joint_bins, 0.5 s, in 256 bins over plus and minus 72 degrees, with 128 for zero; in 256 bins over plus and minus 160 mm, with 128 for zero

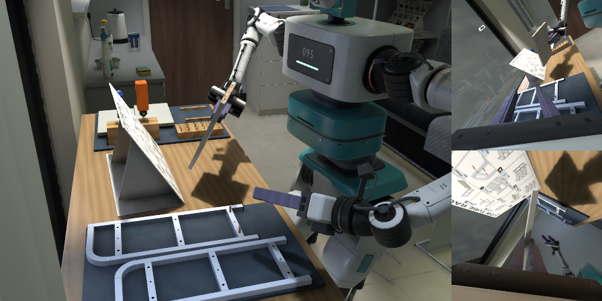R joints 69 103 -125 129 31 45 -11, 314 -216 205, 58 81 -1, -74 52 -43, 12. L joints 65 93 -96 108 1 50 30, 403 261 210, 37 -91 -20, -83 -23 -50, 50. Torso joints 352. Base. Camera 798 914 675, -37 -82 -43, -91 41 0

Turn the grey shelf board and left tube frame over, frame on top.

131 81 139 124 149 110 143 0 132 89 130 91 118 171 171 100 128 128 128 128
